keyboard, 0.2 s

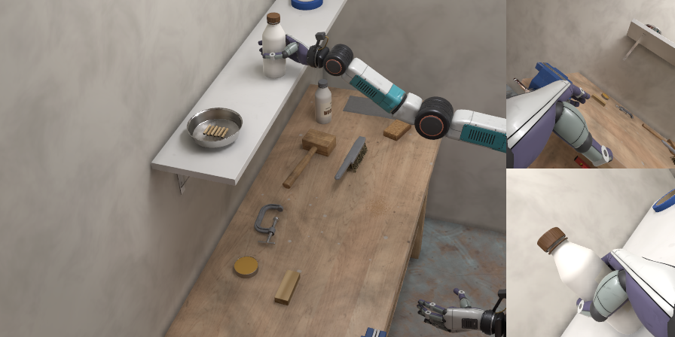R -46 998 1720, -98 5 -18, -18 -4 98, 41, tips 16 18 121, 22 80 123, 4 68 123, -12 72 119, -28 81 106. L 393 1492 1166, -35 28 90, 94 4 35, 93, tips 15 10 122, 22 -104 119, 4 -105 123, -13 -106 119, -28 -101 98. Camera 1661, -5 64 76, 100 8 0

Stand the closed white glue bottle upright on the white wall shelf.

R> r4 x15
